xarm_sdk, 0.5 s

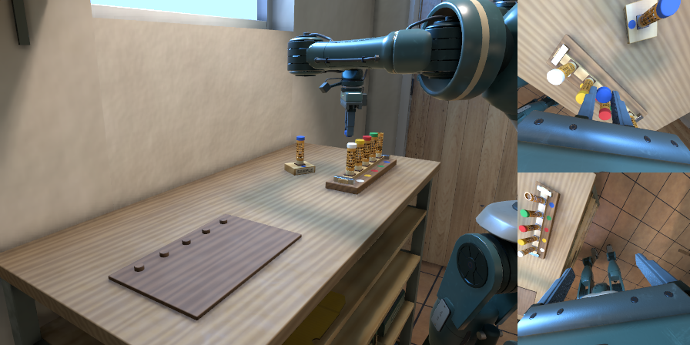R 399 -121 377, 0 0 -100, 0 -100 0, 110. L 506 253 152, 0 -1 -100, 99 -15 1, 26. Base. Camera -690 648 392, 95 -9 -29, -10 -100 0
right.set_servo_cartesian([399.2, -120.5, 376.7, -180.0, -0.1, -0.1])
right.set_gripper_position(850)
left.set_servo_cartesian([506.4, 252.7, 152.3, 179.7, 0.6, 81.6])
left.set_gripper_position(202)
base.move(0.0, 0.0, 0.0)

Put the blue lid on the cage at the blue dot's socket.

right.set_servo_cartesian([399.1, -120.6, 376.7, -179.9, 0.0, -0.1])
left.set_servo_cartesian([582.7, 152.7, 169.2, 179.8, 0.6, 80.2])
left.set_gripper_position(186)
base.move(-0.2, 0.0, 0.0)
